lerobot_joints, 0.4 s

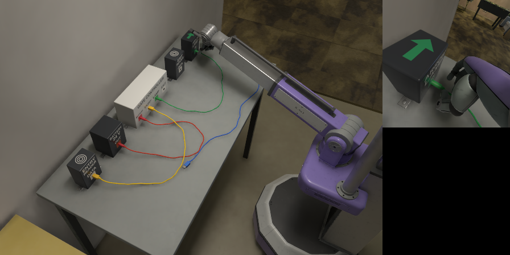R joints 11 103 278 -27 -78 80, 862 -231 53, 31 11 -94, 10 -99 -8, 10, tips 17 27 104, 18 69 105, 6 36 85, -9 32 78, -18 32 69. Torso joints 426. Base. Camera 172 1094 1156, 32 -57 -76, -87 -49 0
{"j1.pos": 11.2, "j2.pos": 103.0, "j3.pos": 278.0, "j4.pos": -26.8, "j5.pos": -77.9, "j6.pos": 80.0, "grip.pos": 11, "thumb_x.pos": 17.2, "thumb_y.pos": 27.3, "thumb_z.pos": 103.8, "index_x.pos": 17.5, "index_y.pos": 68.9, "index_z.pos": 105.2, "middle_x.pos": 6.5, "middle_y.pos": 35.9, "middle_z.pos": 84.6, "ring_x.pos": -8.6, "ring_y.pos": 31.5, "ring_z.pos": 78.0, "little_x.pos": -17.9, "little_y.pos": 32.0, "little_z.pos": 69.2, "t1.pos": 426.4, "forward.pos": 0.0, "left.pos": 0.0, "turn_left.pos": 0.0}

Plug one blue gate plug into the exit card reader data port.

{"j1.pos": 11.4, "j2.pos": 105.4, "j3.pos": 197.4, "j4.pos": -31.8, "j5.pos": -83.8, "j6.pos": 89.8, "grip.pos": 11, "thumb_x.pos": 17.1, "thumb_y.pos": 27.2, "thumb_z.pos": 103.8, "index_x.pos": 17.6, "index_y.pos": 68.0, "index_z.pos": 105.2, "middle_x.pos": 6.4, "middle_y.pos": 36.4, "middle_z.pos": 86.5, "ring_x.pos": -8.6, "ring_y.pos": 31.2, "ring_z.pos": 77.5, "little_x.pos": -17.8, "little_y.pos": 32.4, "little_z.pos": 70.4, "t1.pos": 426.4, "forward.pos": 0.0, "left.pos": 0.0, "turn_left.pos": 0.0}
